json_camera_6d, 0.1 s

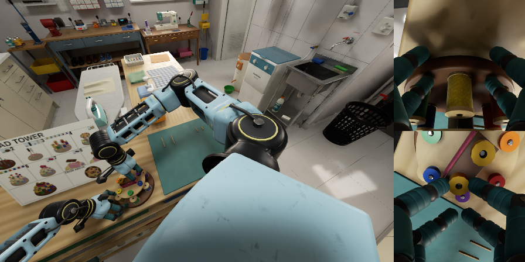R -275 180 563, 0 63 78, -86 -39 32, 16, tips 19 -16 130, 19 16 130, -19 10 129, -19 -9 129. L -353 323 585, 21 37 90, -81 -46 37, 60, tips 19 38 131, 19 -38 131, -19 -37 131, -19 37 131. Base. Head -60 50. Camera 684, 0 -64 -77
{"right": {"position": [-0.275, 0.180, 0.563], "rotation": [-0.502, 0.672, -0.545, -0.865, -0.387, 0.319], "gripper": 0.016, "thumb": [0.019, -0.016, 0.130], "index": [0.019, 0.016, 0.130], "middle": [-0.019, 0.010, 0.129], "ring": [-0.019, -0.009, 0.129]}, "left": {"position": [-0.353, 0.323, 0.585], "rotation": [-0.555, 0.806, -0.207, -0.806, -0.458, 0.375], "gripper": 0.060, "thumb": [0.019, 0.038, 0.131], "index": [0.019, -0.038, 0.131], "middle": [-0.019, -0.037, 0.131], "ring": [-0.019, 0.037, 0.131]}, "base": [0.000, 0.000, 0.000], "head": [-1.041, 0.881]}

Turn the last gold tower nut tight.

{"right": {"position": [-0.267, 0.186, 0.559], "rotation": [-0.900, 0.341, -0.273, -0.437, -0.694, 0.573], "gripper": 0.000, "thumb": [0.019, 0.004, 0.120], "index": [0.019, -0.015, 0.113], "middle": [-0.019, -0.016, 0.113], "ring": [-0.019, 0.017, 0.113]}, "left": {"position": [-0.354, 0.327, 0.590], "rotation": [-0.557, 0.801, -0.219, -0.806, -0.457, 0.376], "gripper": 0.060, "thumb": [0.019, 0.038, 0.131], "index": [0.019, -0.038, 0.131], "middle": [-0.019, -0.031, 0.131], "ring": [-0.019, 0.036, 0.132]}, "base": [0.000, 0.000, 0.000], "head": [-1.040, 0.881]}
